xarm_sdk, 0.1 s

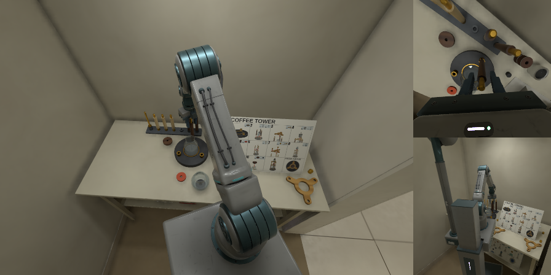R 625 -10 173, 0 0 -100, 27 -96 0, 36. Base. Head -19 52. Camera -5 125 862, 58 -21 -79, -33 -94 0
arm.set_servo_cartesian([625.3, -9.5, 172.6, 179.9, -0.1, 15.7])
arm.set_gripper_position(279)
base.move(0.0, 0.0, 0.0)
head.move(-19.3, 51.8)

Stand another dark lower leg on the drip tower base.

arm.set_servo_cartesian([625.4, -9.5, 217.6, 179.9, 0.0, 15.7])
